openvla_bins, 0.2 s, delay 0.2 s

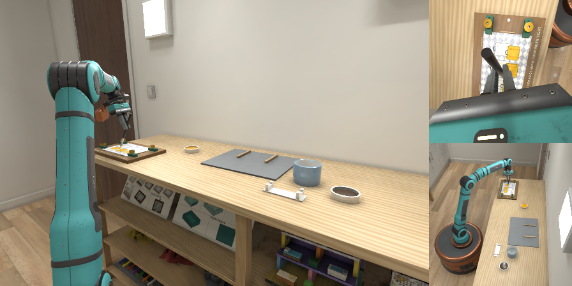R -452 -82 1251, 34 93 10, -33 22 -92, 11. Base. Camera 1180, -2 -97 -23

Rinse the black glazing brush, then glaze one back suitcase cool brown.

128 131 129 128 128 128 1 128 128 128
